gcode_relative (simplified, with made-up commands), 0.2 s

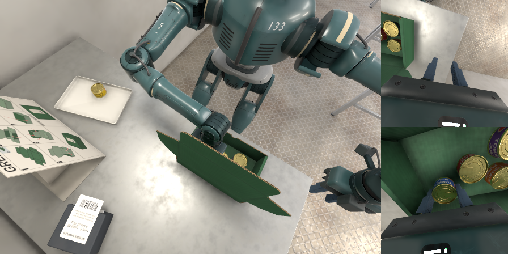R 441 36 42, 10 -1 -100, 7 100 0, 51. L 423 374 181, 0 0 -100, 8 100 0, 34. Base. Camera 646 51 670, -41 -15 -90, -47 88 6

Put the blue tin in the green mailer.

T1 G91 G1 X-0.4 Y0.2 Z-13.9 A0.0 B0.0 C0.0 S63.0
